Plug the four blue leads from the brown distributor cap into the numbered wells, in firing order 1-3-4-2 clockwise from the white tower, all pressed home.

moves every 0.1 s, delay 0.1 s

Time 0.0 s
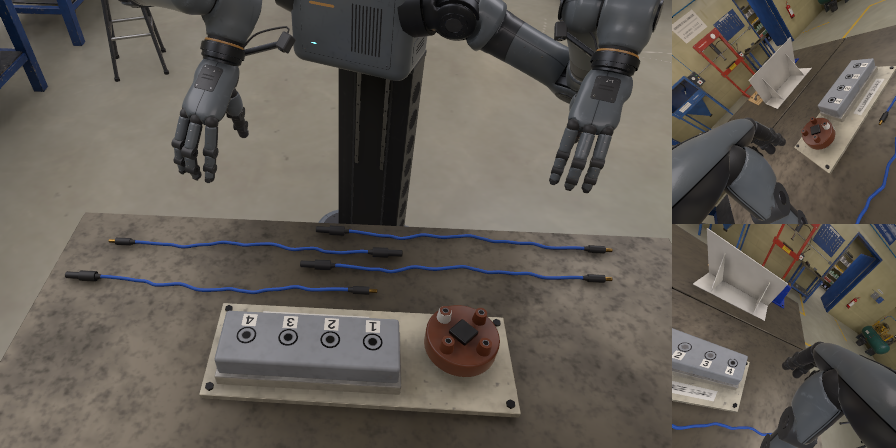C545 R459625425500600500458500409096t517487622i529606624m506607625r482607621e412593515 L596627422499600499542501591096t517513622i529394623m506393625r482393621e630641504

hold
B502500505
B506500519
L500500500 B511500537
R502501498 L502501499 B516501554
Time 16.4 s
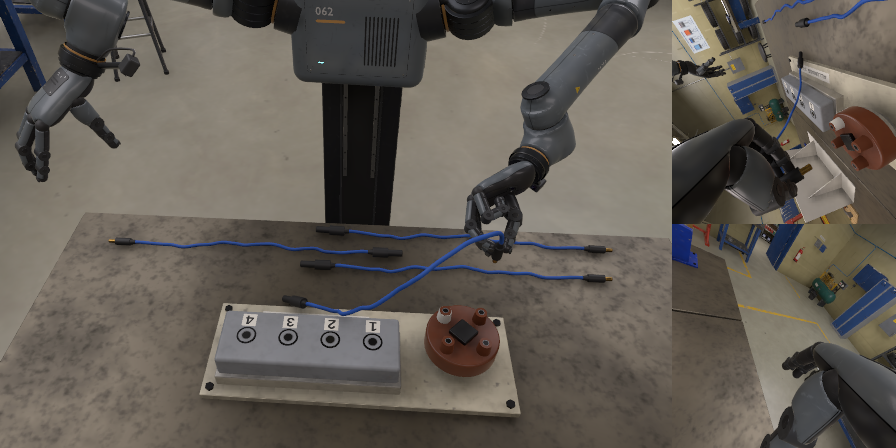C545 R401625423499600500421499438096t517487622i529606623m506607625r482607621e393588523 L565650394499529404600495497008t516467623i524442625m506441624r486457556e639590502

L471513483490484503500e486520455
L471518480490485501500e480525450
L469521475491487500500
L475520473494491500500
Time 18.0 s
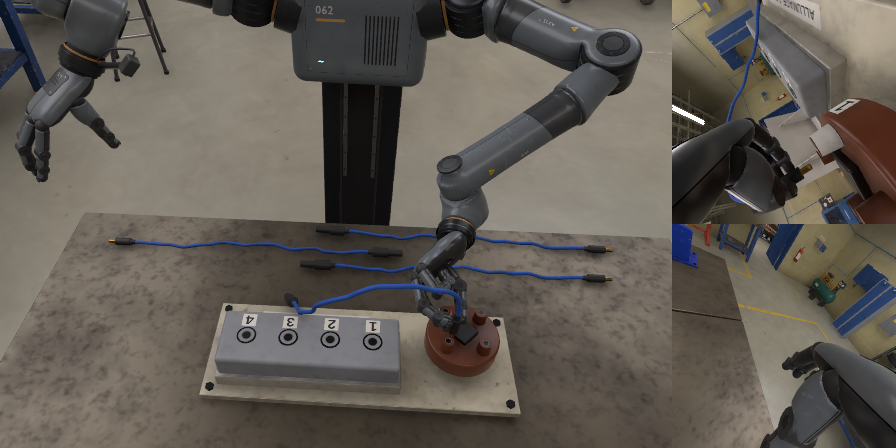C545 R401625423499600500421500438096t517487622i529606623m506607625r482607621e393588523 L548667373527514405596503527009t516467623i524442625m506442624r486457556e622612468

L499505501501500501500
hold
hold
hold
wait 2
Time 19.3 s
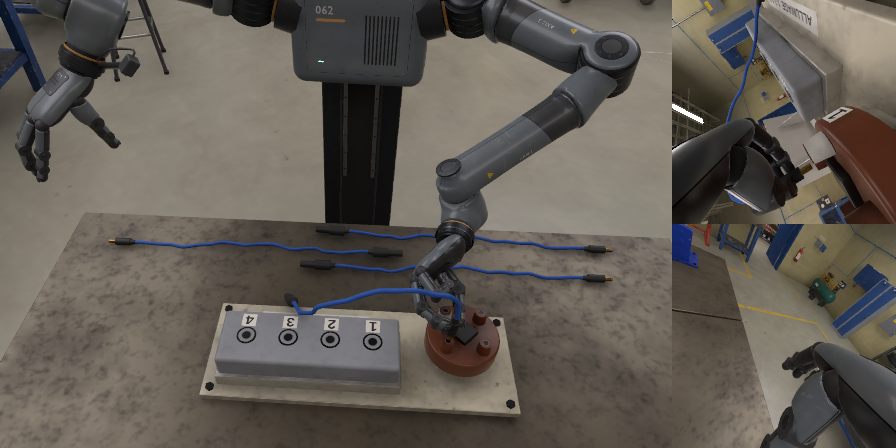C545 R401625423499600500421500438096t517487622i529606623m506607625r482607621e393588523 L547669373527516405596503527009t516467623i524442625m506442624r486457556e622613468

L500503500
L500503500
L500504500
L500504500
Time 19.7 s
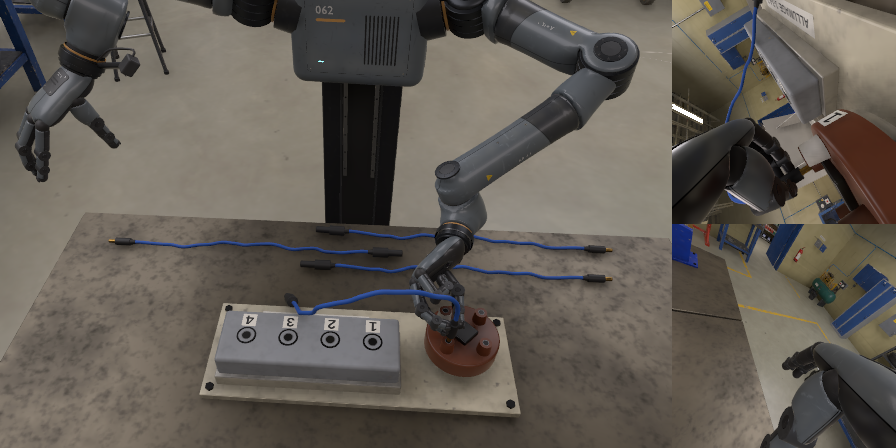C545 R401625423499600500421500438096t517487622i529606623m506607625r482607621e393588523 L547670374527516405596503527009t516467623i524442625m506442624r486457556e622614468

L500506501
L500506501
L500501499500500500500
L501500500
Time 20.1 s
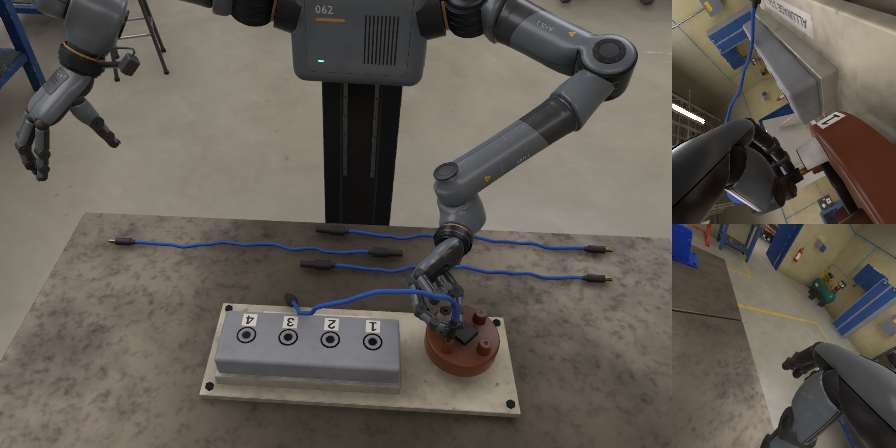C545 R401625423499600500421499438096t517487622i529606623m506607625r482607621e393588523 L547671374527515405596504527008t516467623i524442625m506441624r486457556e622615468

hold
hold
hold
hold
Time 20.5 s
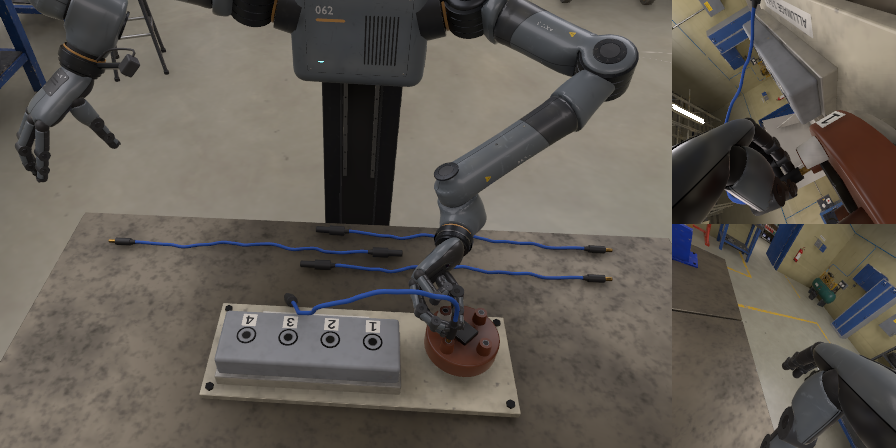C545 R401625423499600500421500438096t517487622i529606623m506607625r482607621e393588523 L547671373526515405596504527008t516467623i524442625m506442624r486457556e622614468

hold
L500503501501500500500
L500504501
L500503500
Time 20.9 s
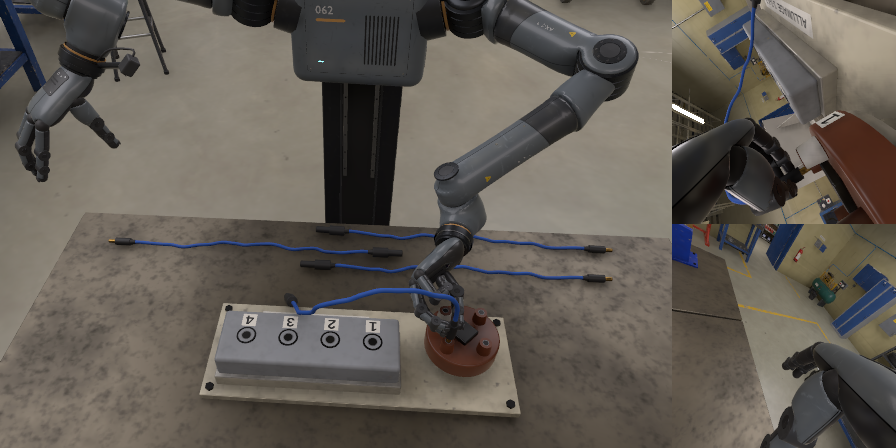C545 R401625423499600500421500438096t517487622i529606623m506607625r482607621e393588523 L547671374527515405596503527008t517467623i524442625m506442624r486457556e622614468

hold
hold
L500504501
L501507501
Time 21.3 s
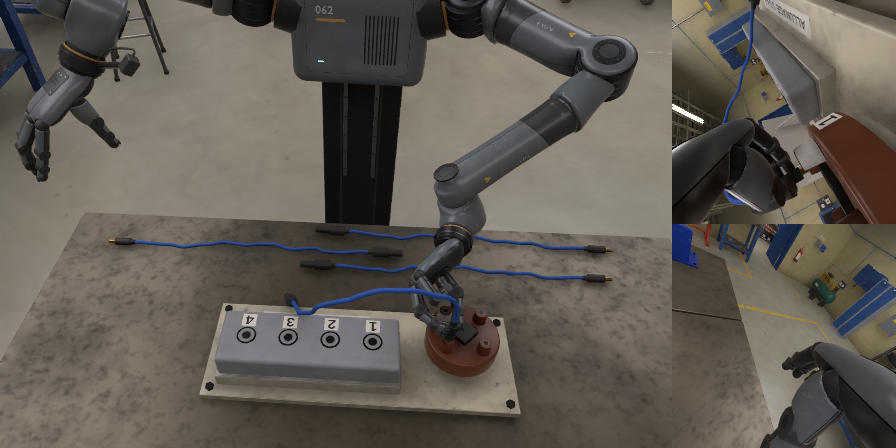C545 R401625423499600500421500438096t517487622i529606623m506607625r482607621e393588523 L547671373527515405596503527008t517467623i524442625m506442624r486457556e622615468

L501509500
L501509500
hold
L501506501
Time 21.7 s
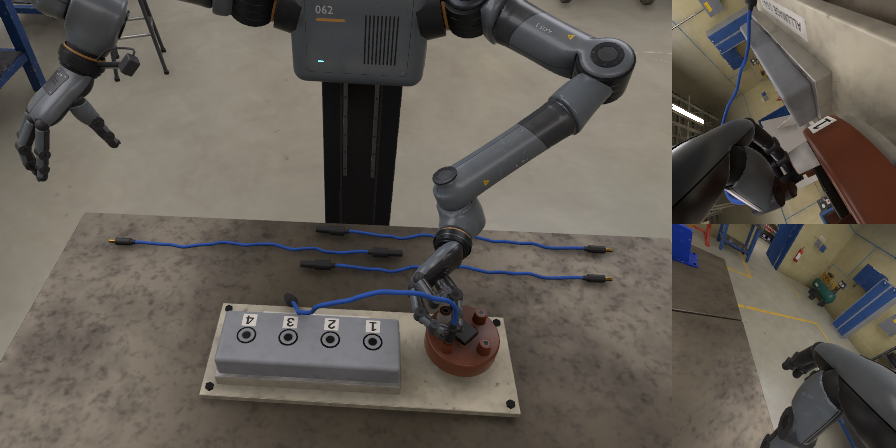C545 R401625423499600500421499438096t517487622i529606623m506607625r482607621e393588523 L547673373526515405596504527008t516467623i524442625m506442624r486457556e621616467

hold
Lt509463481i498521490m500518491
hold
L501507500
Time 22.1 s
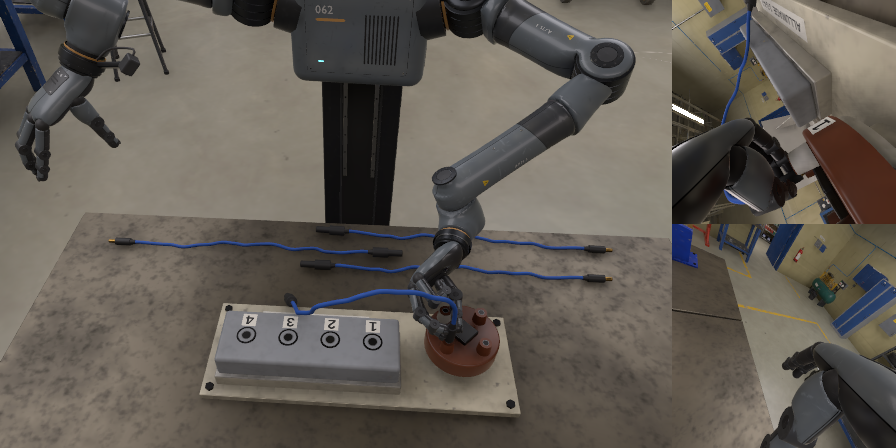C545 R401625423499600500421499438096t517487622i529606623m506607625r482607621e393588523 L547673373526515405596504527008t516467623i524442625m506441624r486457556e621616467

L501510500
L501513501
L501515501
L502515501
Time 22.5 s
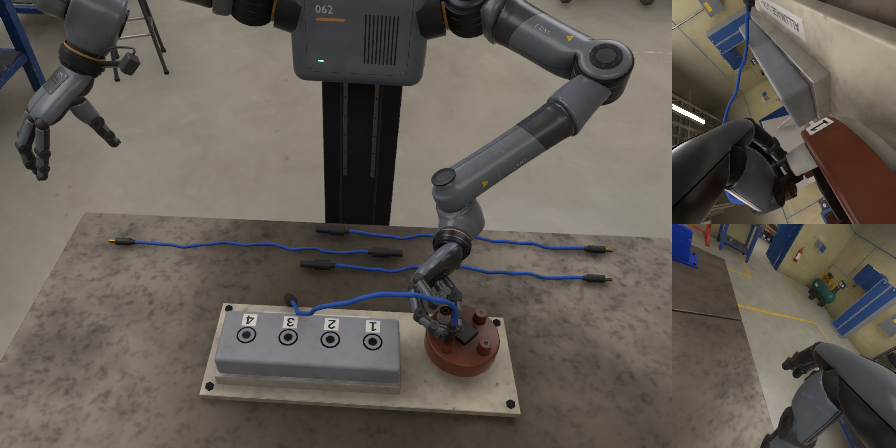C545 R401625423499600500421499438096t517487622i529606623m506607625r482607621e393588523 L547674373527514405596504527008t516467623i524442625m506441624r486457556e621617467

hold
Lt506463481i498520491
hold
hold
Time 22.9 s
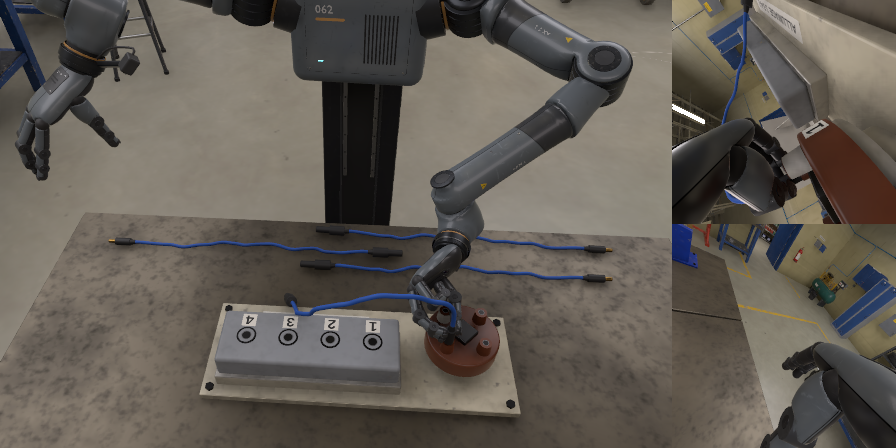C545 R401625423499600500421499438096t517487622i529606623m506607625r482607621e393588523 L547675373526514405596504527008t515467623i524442625m506441624r486457556e621618467

L502507501
L502503501
L502499501
L502496501
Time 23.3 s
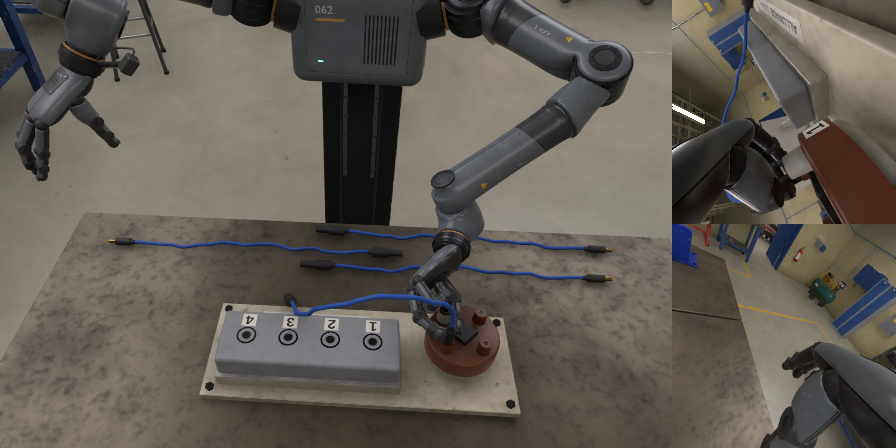C545 R401625423499600500421500438096t517487622i529606623m506607625r482607621e393588523 L547675373526515405596504527008t514467623i524442625m506441624r486457556e621617467

L502496501
hold
hold
L501499500t503480493i499511496m500510496
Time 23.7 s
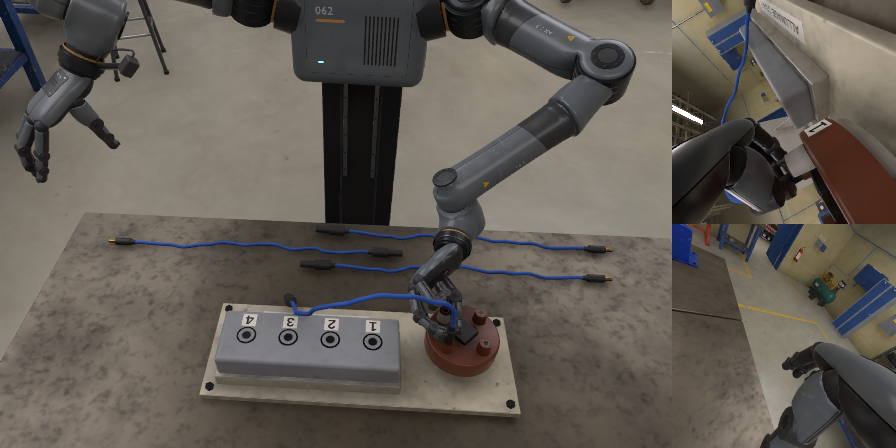C545 R401625422499600500421500438096t517487622i529606623m506607625r482607621e393588523 L547674373526516405596503527008t516466623i524442625m506441624r486457556e621616467

L500500500t499500500i500501500m500501500
L500501501t500501500i500499500m500499500
L500498502t500501500i500498500m500498500
L498485510t500501499i500498499m500498499
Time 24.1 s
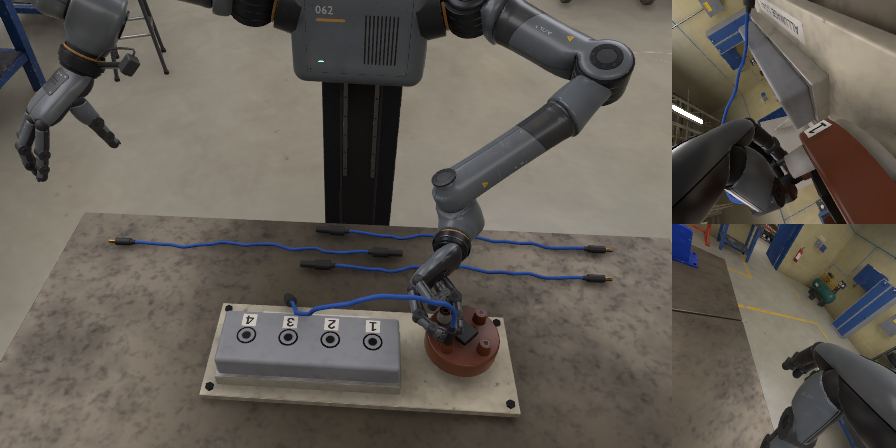C545 R401625423499600500421500438096t517487622i529606623m506607625r482607621e393588523 L547674374527516405596503527013t515469623i525440625m506439625r486457556e621616467

L498471518500501500500t500502499i500498499m500498499
L505465519498505502500t501507500i501492500m500492500r500502504
L514467513496509505500t501512500i501487500m500487500r500503506
L523475504497513507500t501510501m500489500r500502507
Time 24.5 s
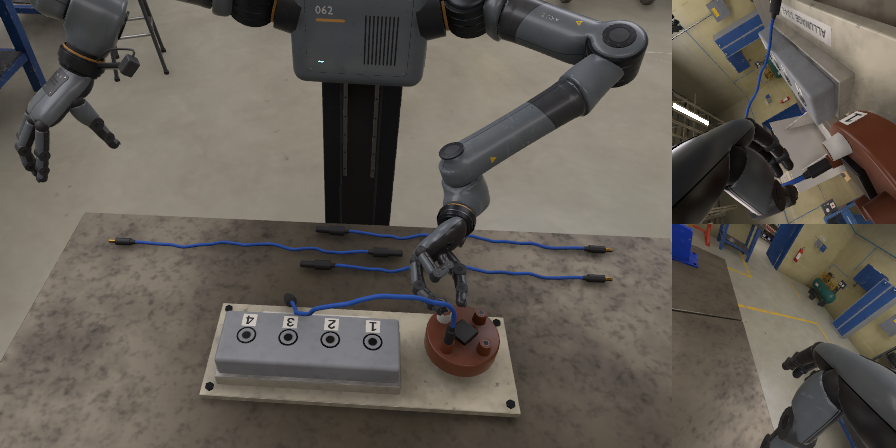C545 R401625423499600500421500438096t517487622i529606623m506607625r482607621e393588523 L548662380522514403597506523021t516472623i525435624m506434624r487458558e626610471

L528483498500516506500i501493500r500501506
L526487500502517505500r500500505
L519489505504517503500
L502494511508515502500
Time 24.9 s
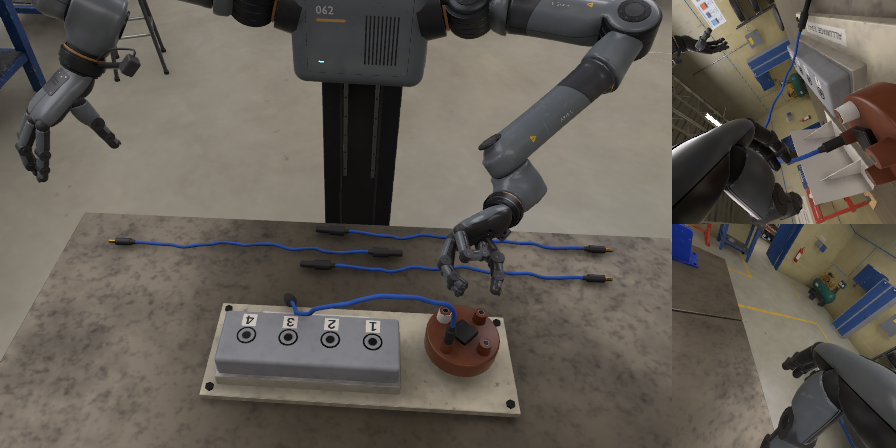C545 R401625422499600500421500438096t517487622i529606623m506607625r482607621e393588523 L558655381497516401599514500038t516481624i526426625m506426624r487460565e635605485

L486499514512513501500
L474506512514512500500
L470512507515510499500
L466515504516509499500
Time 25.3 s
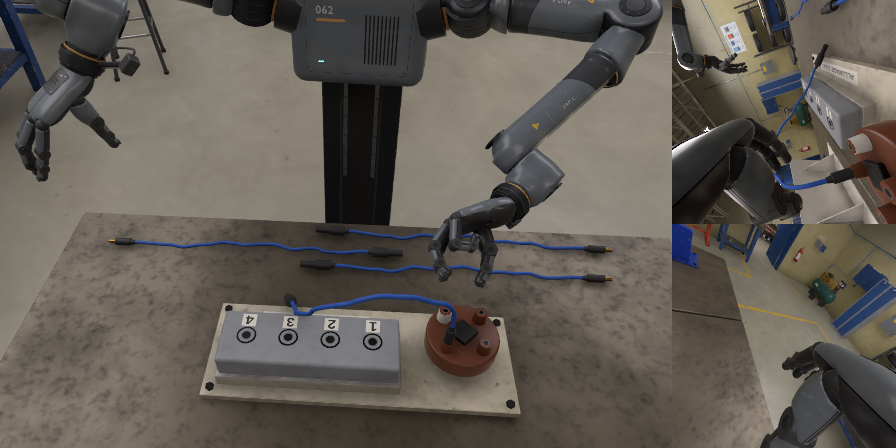C545 R401625423499600500421500438096t517487622i529606623m506607625r482607621e393588523 L551657386479534408597516483038t516481624i526426625m506425624r487460566e637604489

Re500499500 L463514504517509499500e490521481
Re500499501 L461513506518507498500e488527481
L460512508518505498500e485524479
L461510509516502498500e484524481
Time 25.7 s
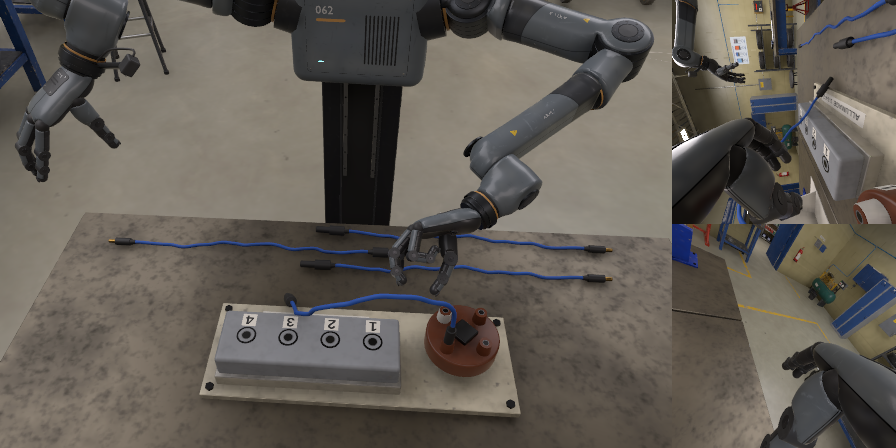C545 R401625423499600500421499438096t517487622i529606623m506607625r482607621e393587523 L534664389471556423596518477038t516481624i526426625m506425624r487460566e632613481

L464507510513498498500e485528486
L467505510512495497500e483532488
L464504512512493497500
L459505514513490497500
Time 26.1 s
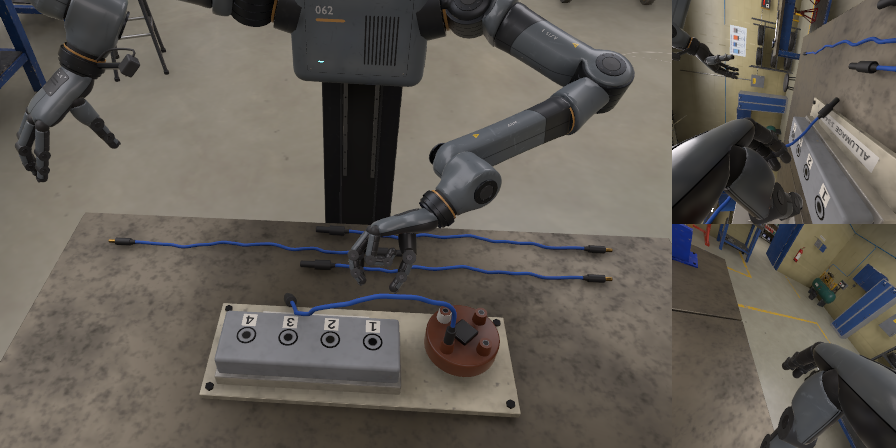C545 R401625423499600500421500438096t517487622i529606623m506607625r482607621e393587523 L519667393476572435597518484038t516481624i526426625m506425624r487460566e625625474

L457506514514489497500
L458507513514488496500
L459510512513487496500
L460513512511486496500
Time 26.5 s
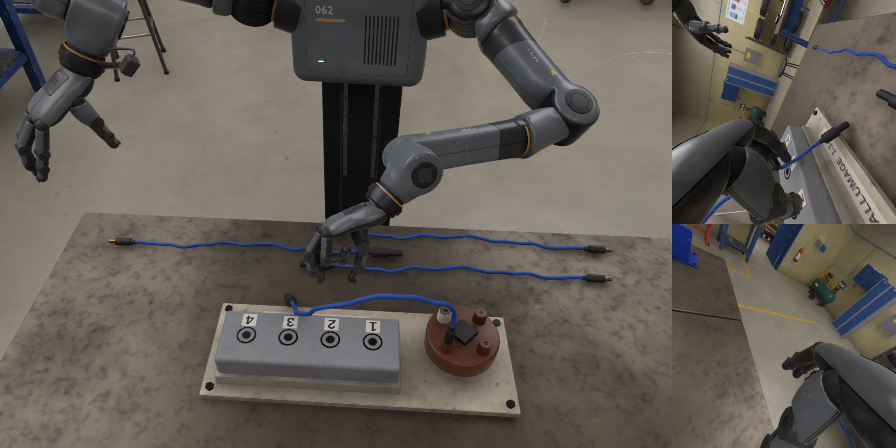C545 R401625423499600500421499438096t517487622i529606623m506607625r482607621e393587523 L501671400490585449599514504038t516481624i526426625m506425624r487460566e611638466

L464520511509487496500
L469525508507488497500
L481528505504492498500
L493527502
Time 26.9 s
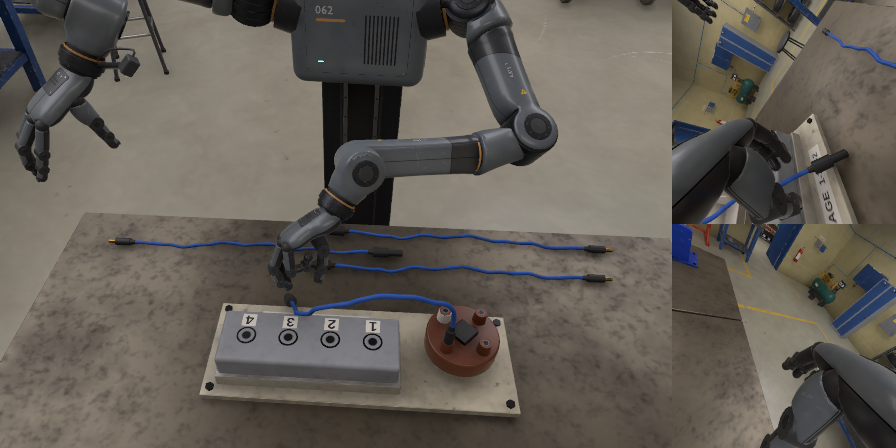C545 R401625423499600500421499438096t517487622i529606623m506607625r482607621e393587523 L487680404503592460597507525038t516481624i526426625m506425624r487460566e593646461

L500518501
hold
L501501501
hold
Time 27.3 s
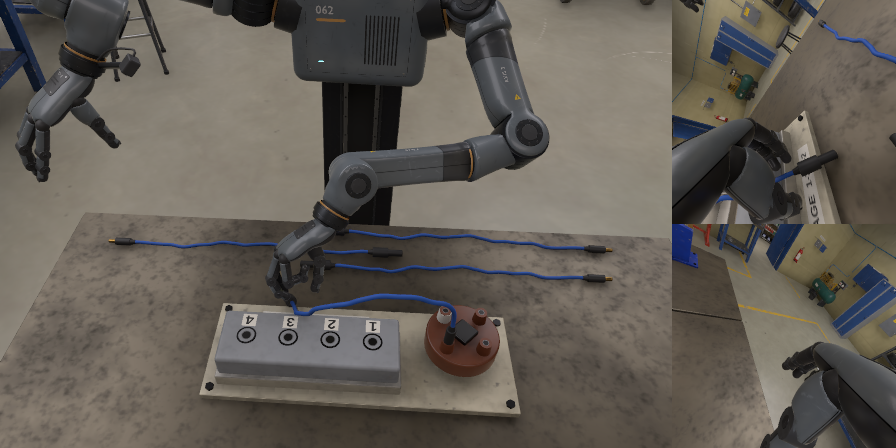C545 R401625423499600500421499438096t517487622i529606623m506607625r482607621e393587523 L487687404504592460596507526038t516481624i526426625m506425624r487460566e590650463

L499501500
L494503501501500500500
L489507503
L489511504501501501500
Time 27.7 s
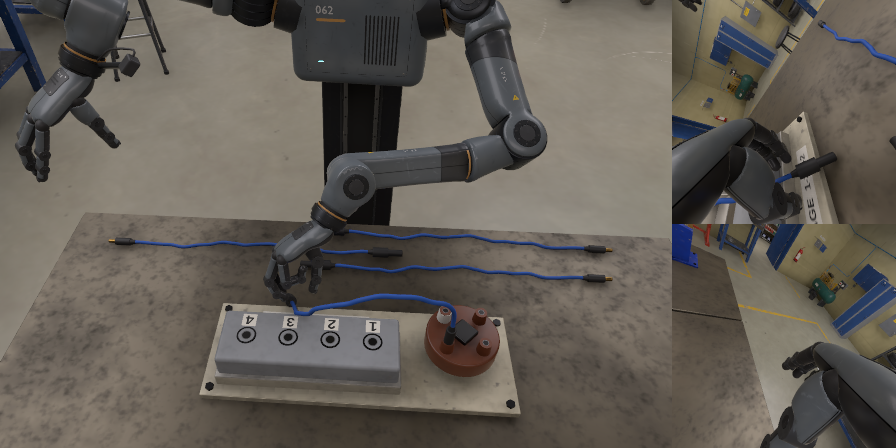C545 R401625423499600500421499438096t517487622i529606623m506607625r482607621e393587523 L485688404504592461596507526038t516481624i526426625m506425624r487460566e590650463

L492513503501501501500
L496513502
L499511501
L500509501
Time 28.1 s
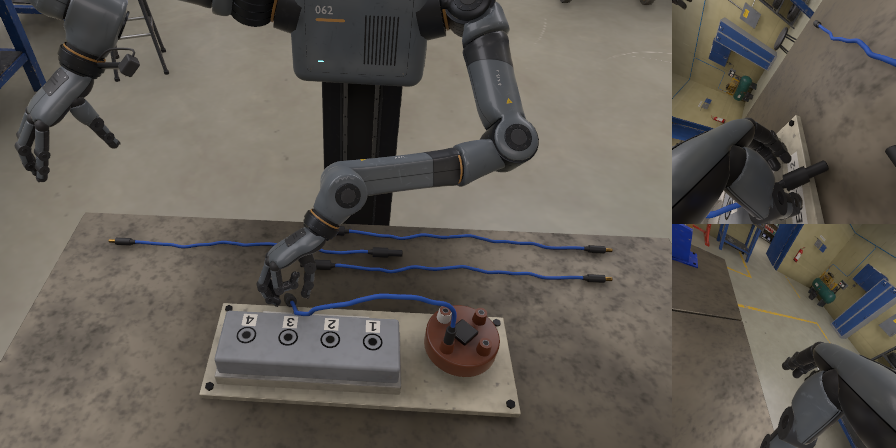C545 R401625423499600500421500438096t517487622i529606623m506607625r482607621e393587523 L482693406503592462597507525038t516481624i526426625m506425624r487460566e587652463

L500507500
L500504500
hold
hold
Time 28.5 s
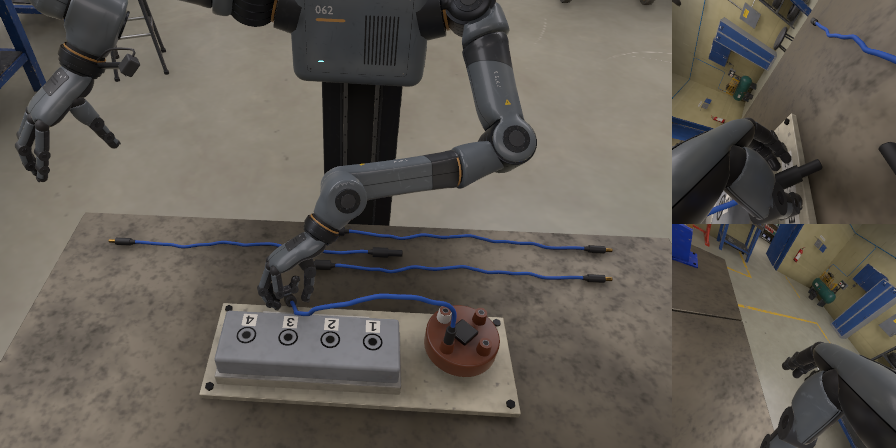C545 R401625423499600500421500438096t517487622i529606623m506607625r482607621e393587523 L482696406503592462597507525038t516481624i526426625m506425624r487460566e586653464

Lt500494500i500505500m500504500
hold
Lt500494500m500504500
Lt500495500i500505500m500504500
Lt500496500i500505500m500504500
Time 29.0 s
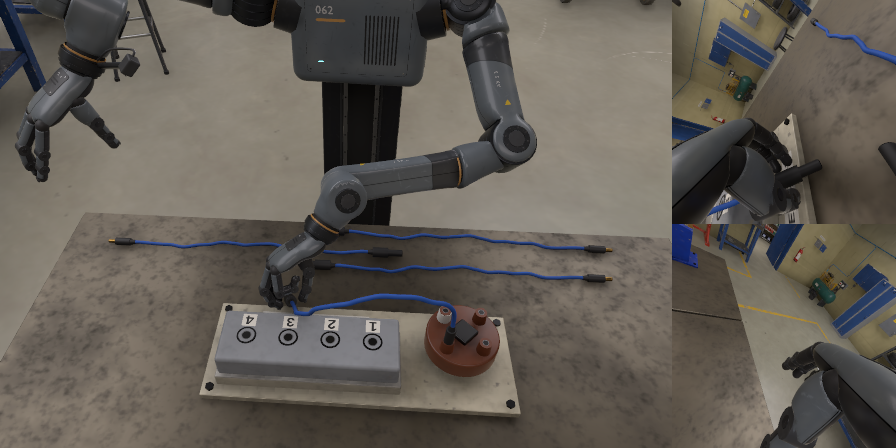C545 R401625423499600500421500438096t517487622i529606623m506607625r482607621e393587523 L482696406503592462597507525028t516475624i526431625m506429624r487460566e586653464

Lt500496500m500504500
Lt500496500i500505500m500504500
Lt500496500i500505500m500504500
Lt500495500i500503500m500504500
